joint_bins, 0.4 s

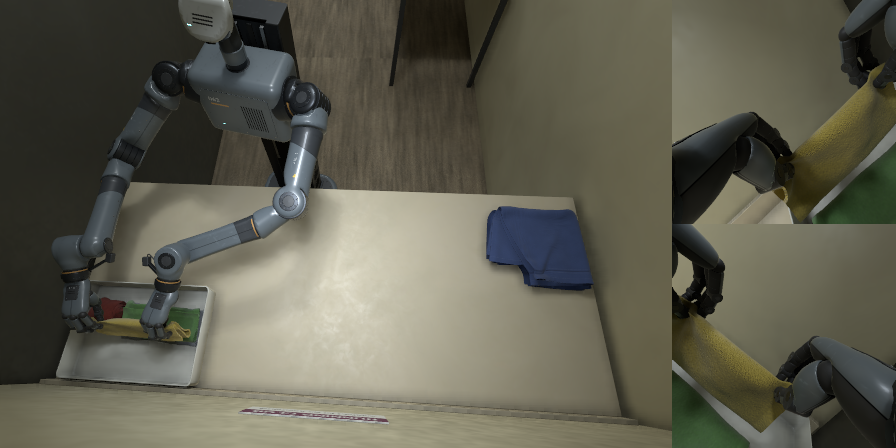R joints 47 38 -28 72 48 -40 6, 808 -222 184, 40 15 -91, 85 30 42, 4, tips 18 39 122, 25 59 124, 6 61 124, -13 55 121. L joints 69 21 -69 66 12 -58 79, 776 -38 180, 42 0 -91, -91 1 -42, 4, tips 18 -39 122, 25 -59 124, 6 -60 124, -13 -55 121. Torso joints 641. Base. Camera 745 506 1196, -36 -13 -92, -26 96 -4

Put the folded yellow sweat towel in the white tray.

142 116 123 93 141 147 107 0 128 128 128 128 128 128 128 128 128 128 128 128 131 114 123 92 119 151 134 0 128 128 128 128 128 128 128 128 128 128 128 128 128 128 128 128
